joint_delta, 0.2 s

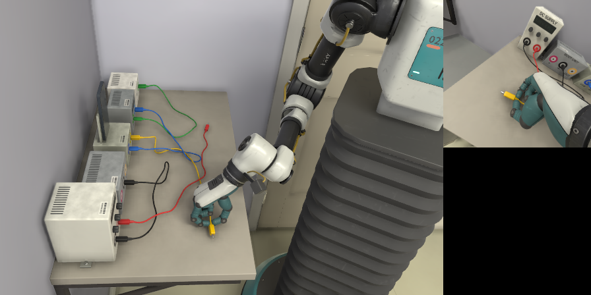R joints -27 14 114 -18 -60 73, 300 -345 4, 17 12 -98, 58 -81 0, 0, tips 18 35 106, 19 54 107, 6 44 65, -10 41 58, -22 40 53. Torso joints 457. Base. Camera 869 -117 786, -71 -27 -65, -43 90 9

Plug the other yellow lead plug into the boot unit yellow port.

R496509528510475496500t500503498i501497499m500500500r500501499l500500500 B500500500
